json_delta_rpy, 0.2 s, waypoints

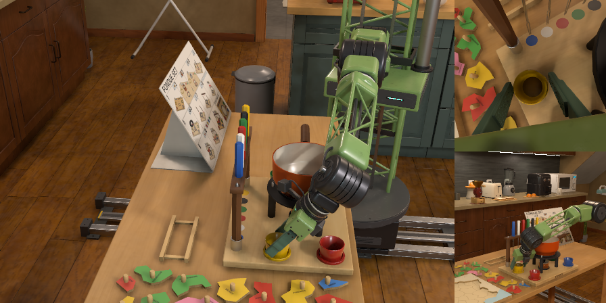R 1178 26 51, 3 -56 -82, -100 -5 0, 67. Base. Camera 2196 350 885, -80 -35 -49, -40 92 0

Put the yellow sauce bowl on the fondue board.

{"arm": {"position": {"x": -0.1, "y": 7.1, "z": 10.9}}, "base": {"forward": 0.0, "left": -0.1, "turn_left": 0.0}}
